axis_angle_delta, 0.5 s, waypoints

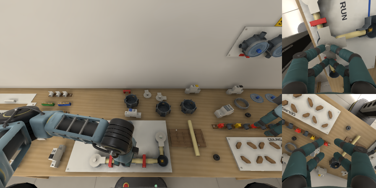R 299 -444 1071, 0 1 -100, -48 88 1, 22, tips 18 -19 131, 19 19 131, -19 19 131, -19 -19 131. L 232 53 957, 2 0 -100, 97 -26 2, 7, tips 19 9 130, 19 -14 131, -19 -4 130, -19 6 130. Base. Head 0 52. Camera 127 -2 1476, 61 0 -79, 0 -100 0

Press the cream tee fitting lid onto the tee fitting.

right position: 0.0 0.0 0.0; gripper: 2.1; thumb: 0.0 0.0 0.0; index: 0.0 0.0 0.0; middle: 0.0 0.0 0.0; ring: 0.0 0.0 0.0
left position: -1.6 -0.8 -2.5; rotation: -0.45 0.78 -0.43 0.6; gripper: 0.0; thumb: 0.0 -1.8 -0.9; index: 0.0 3.1 -1.8; middle: 0.0 2.8 -2.0; ring: 0.0 -2.7 -1.8
base: 0.0 0.0 0.0
